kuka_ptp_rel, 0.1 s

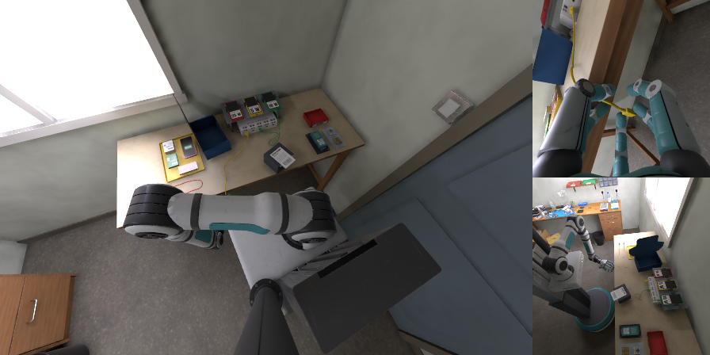R joints -66 68 118 -87 61 30, 387 198 802, 76 -44 -47, -18 56 -81, 40, tips 0 -28 147, 26 -9 147, 17 23 147, -17 23 147, -27 -9 147. Torso joints 766. Base. Camera -3 161 1692, 42 -21 -89, -44 -90 0

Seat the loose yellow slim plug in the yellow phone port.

PTP_REL {A1 0.14, A2 0.08, A3 -1.25, A4 2.54, A5 0.09, A6 -2.48}
GRIP(28.0)
SET_thumb({thumb_x 0.0, thumb_y 3.5, thumb_z -2.0})
SET_index({index_x -5.3, index_y 2.1, index_z -3.0})
SET_middle({middle_x -3.1, middle_y -4.2, middle_z -3.0})
SET_ring({ring_x 3.1, ring_y -4.2, ring_z -3.0})
SET_little({little_x 6.0, little_y 1.3, little_z -3.0})
